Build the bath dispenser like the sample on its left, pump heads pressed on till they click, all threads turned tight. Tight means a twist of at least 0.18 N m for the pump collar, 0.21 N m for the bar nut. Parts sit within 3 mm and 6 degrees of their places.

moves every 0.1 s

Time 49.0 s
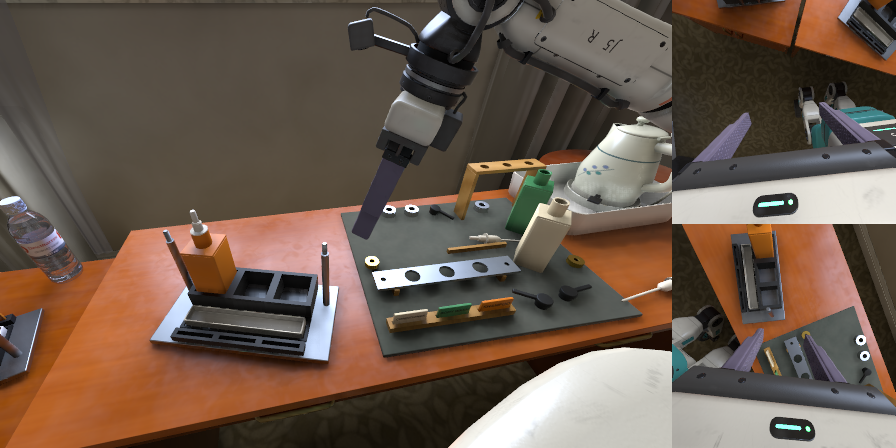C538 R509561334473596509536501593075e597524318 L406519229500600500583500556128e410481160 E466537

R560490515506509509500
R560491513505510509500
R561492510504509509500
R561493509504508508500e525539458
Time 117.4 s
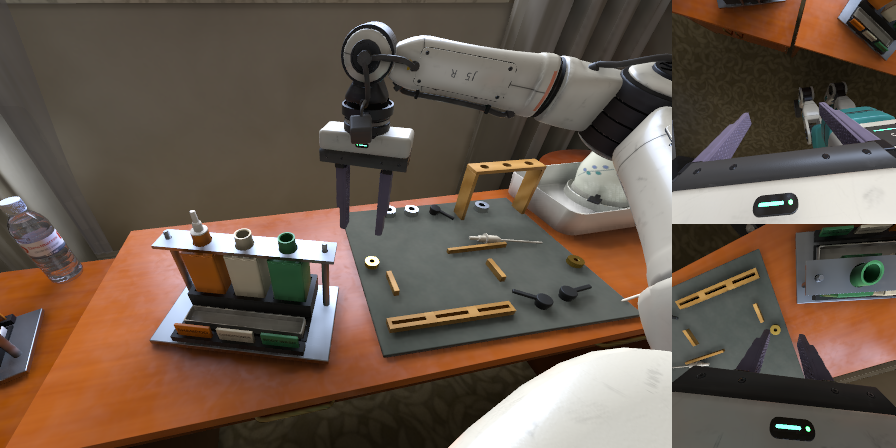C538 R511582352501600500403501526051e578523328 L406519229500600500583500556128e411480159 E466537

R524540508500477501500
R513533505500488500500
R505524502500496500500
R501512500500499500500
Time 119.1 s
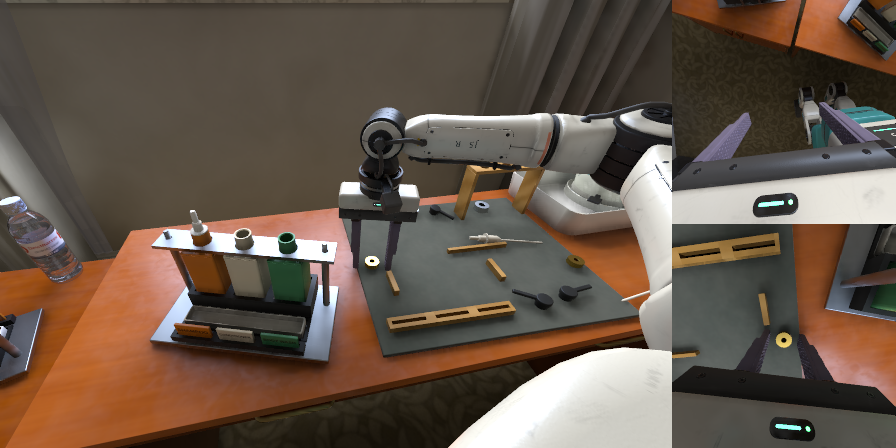C538 R515605353500600500400500509051e585534327 L406519229500600500583500556128e411480160 E466537

R500500500500500500460
hold
R500500500500500501460
R500500500500500501474
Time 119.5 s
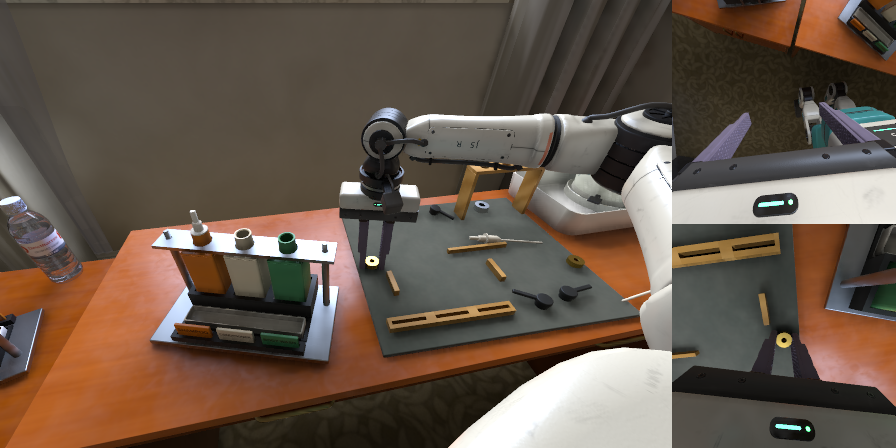C538 R515605353500600500400500509026e586534327 L406519229500600500583500556128e411480160 E466537

R500498500500500500500
R500492500
R498484500
R492476500
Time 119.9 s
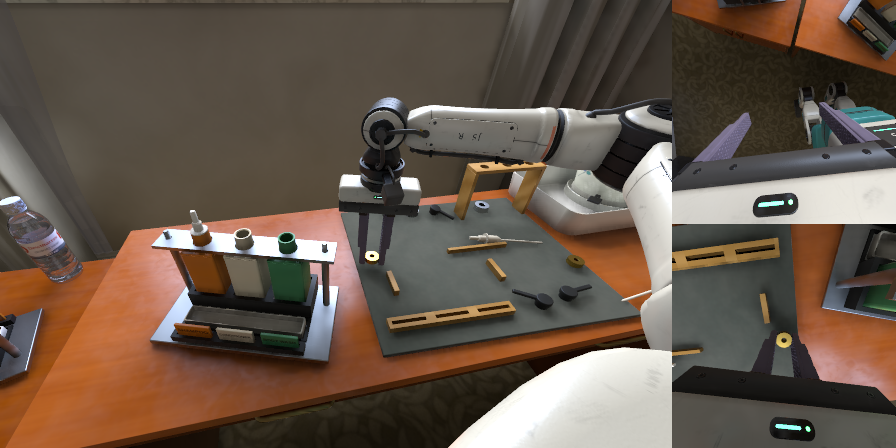C538 R515601353500600500400500509026e586533327 L406519229500600500583500556128e411480160 E466537

R485470499e486486505
R476463498e479482507
R468457498500499500500e470481509
R462456497500491500500e463479509
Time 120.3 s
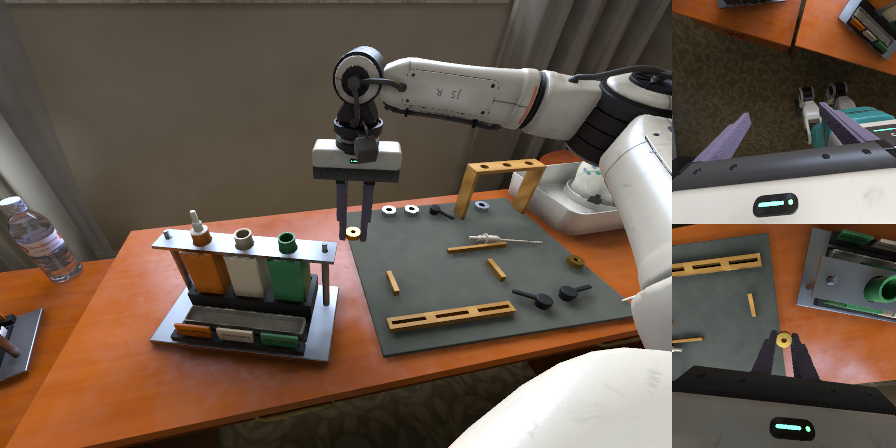C538 R503584353500600500400500507026e576526330 L406519229500600500583500556128e411480160 E466537

R458458496500482500500
R455461495500474500500
R452465494500468500500
R450468493501465500500
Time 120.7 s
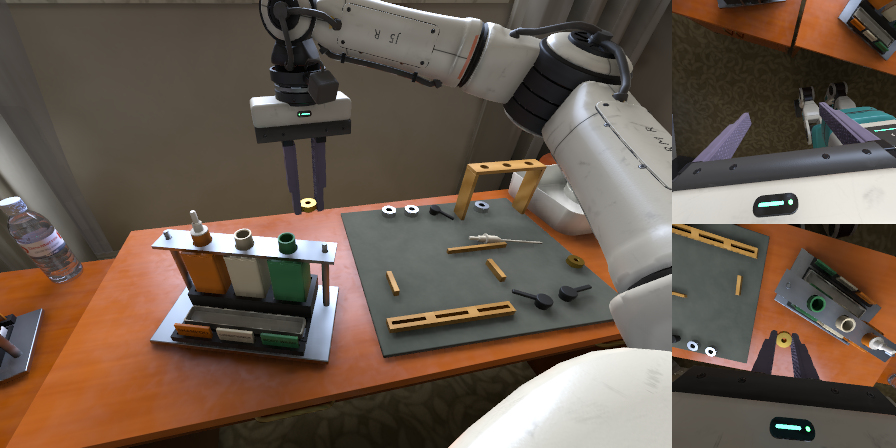C538 R483567350501600500406500466026e556518332 L406519229500600500583500556128e411480159 E466537

R448470493501465501500
R448472492501466501500
R448474490500468500500
R446479489501476500500
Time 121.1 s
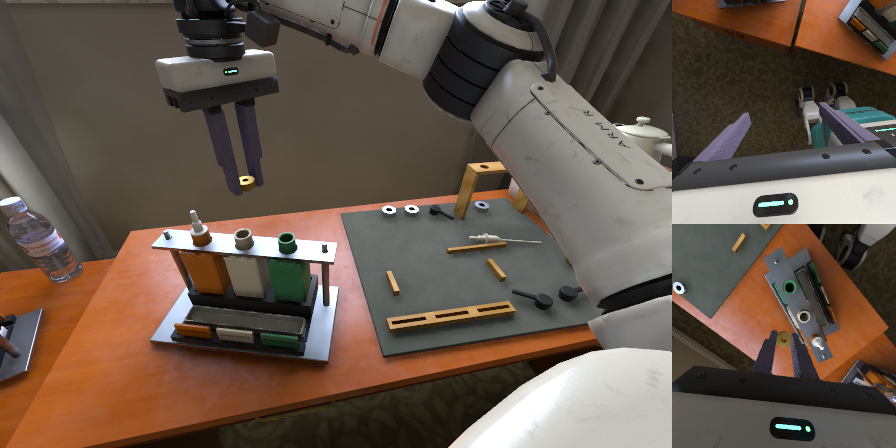C538 R460555346501600499433500426026e532512328 L406519229500600500583500556128e411480159 E466537

R445486488501485501500
R448500486501493501500
R452514485
R461525486
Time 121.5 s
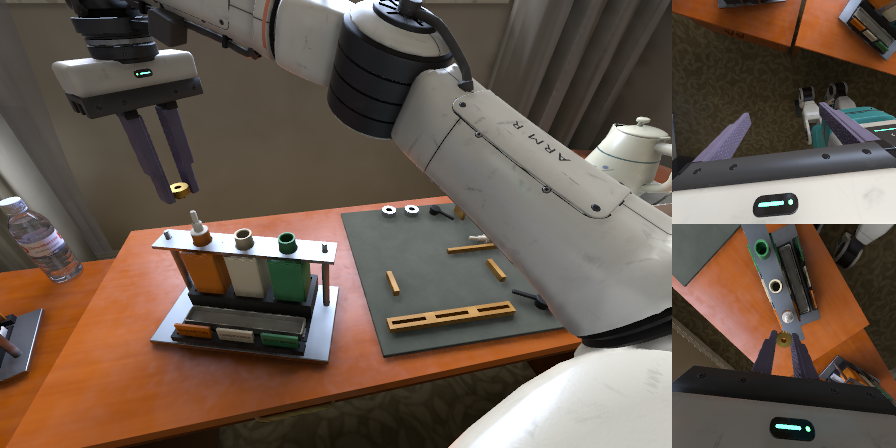C538 R441556340500600500441500419026e508511316 L406519229500600500583500556128e411480160 E466537

R471528488
R483524493
R492518497
R498510499
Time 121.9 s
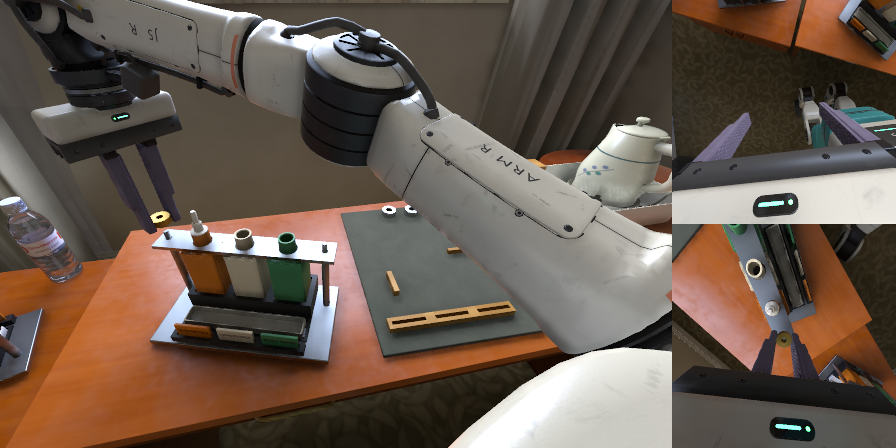C538 R432567336500600500440500420026e501517313 L406519229500600500583500556128e411480159 E466537

hold
R500500500
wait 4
R500501500
R501503501
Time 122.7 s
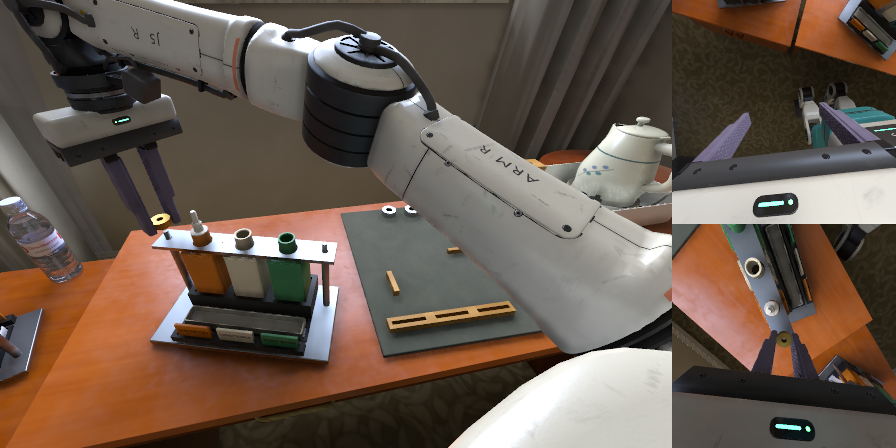C538 R432567336500600500440500420026e502517314 L406519229500600500583500556128e411480159 E466537

R501504501
R500505501
R500505500
R500505500
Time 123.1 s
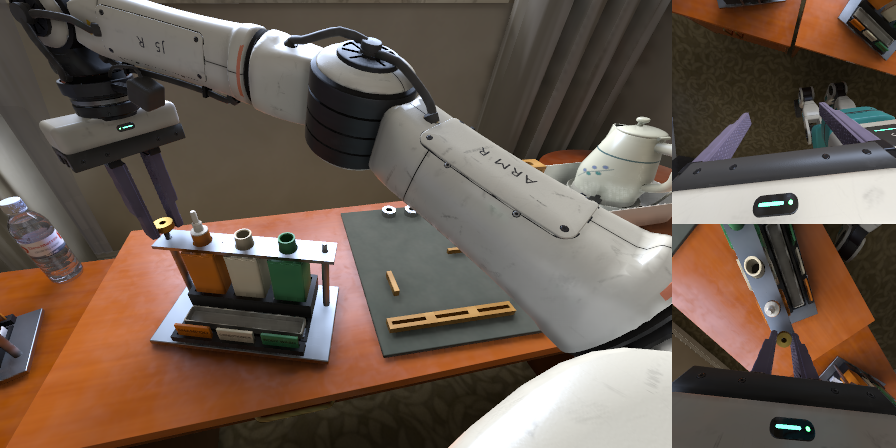C538 R432569337500600500440500420026e502518315 L406519229500600500583500556128e411480160 E466537

R500505500
R500506499
R501507500499500499500
R501505500
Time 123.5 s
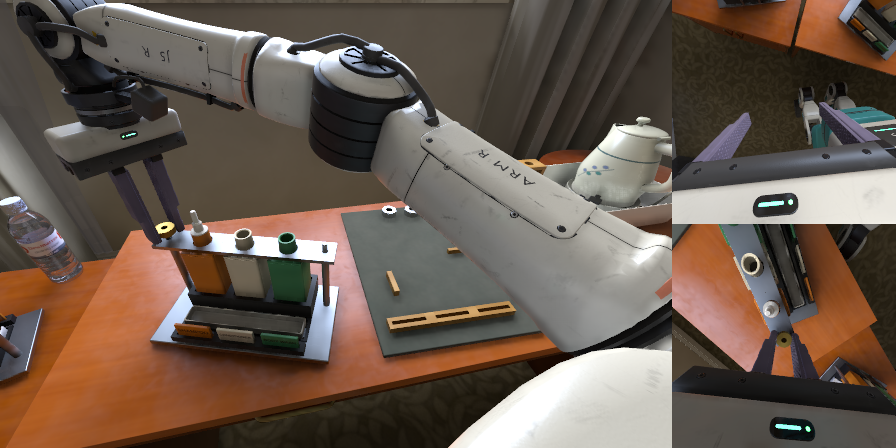C538 R432572337500600500440500420026e503519315 L406519229500600500583500556128e411480159 E466537

R501504499
R502505500
R500500500500500500500
R501500500
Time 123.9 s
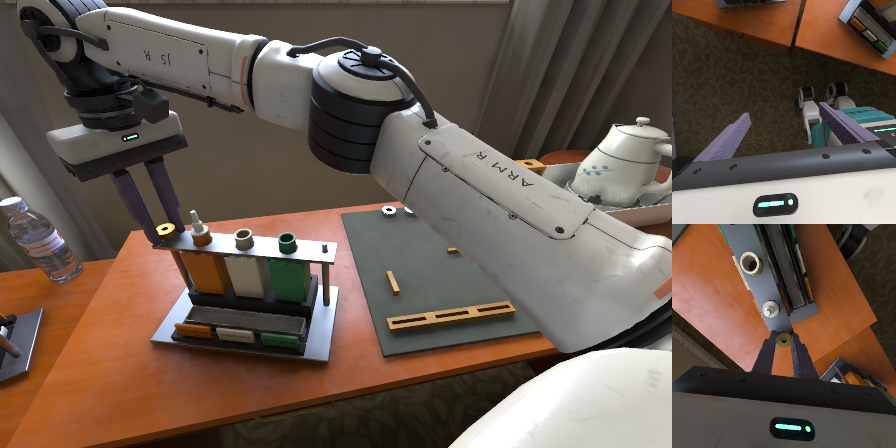C538 R432572337500600500440500420026e502520315 L406519229500600500583500556128e411480160 E466537

hold
hold
hold
hold
R502500500500504499500
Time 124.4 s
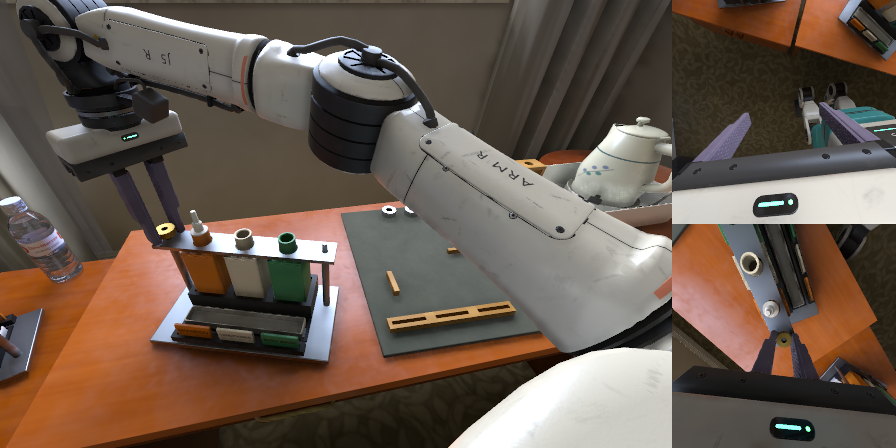C538 R432572337500600500440500420026e503519315 L406519229500600500583500556128e411480160 E466537

R502500500500524499500
R502500500500545499500
R502500500500555499500
R502500500500558499500
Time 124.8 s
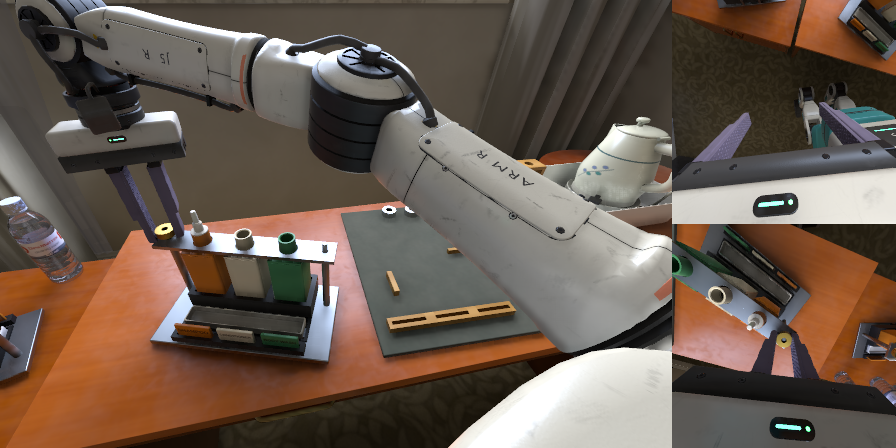C538 R432572337500600500404500473026e503519315 L406519229500600500583500556128e411480160 E466537

R502500500500558499500
R502500499500558499500
R502500499500558499500
R502500500500558499500
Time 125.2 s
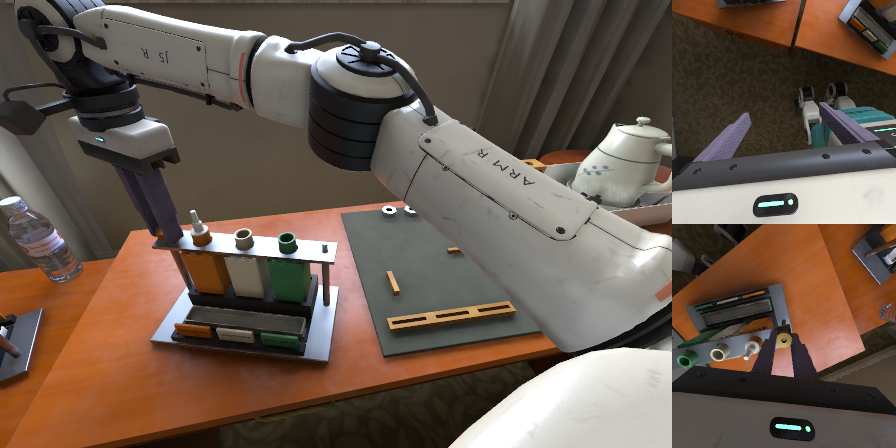C538 R432572337500600500417500556026e503519315 L406519229500600500583500556128e411480159 E466537

R501500500500558499500
R501500500500558499500
R501500500500558499500
R502500500500558499500
